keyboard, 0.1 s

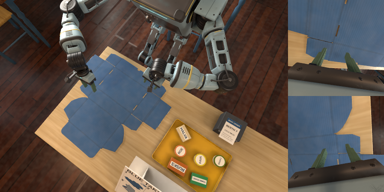R -333 896 366, 2 95 -30, -85 17 50, 60. L 15 901 386, -17 98 5, -82 -17 54, 60. Base. Camera 946, -2 94 33, 100 2 0

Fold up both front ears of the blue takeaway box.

R> d10 r2 w21 i2 L> d15 r6 s10 e1 l1
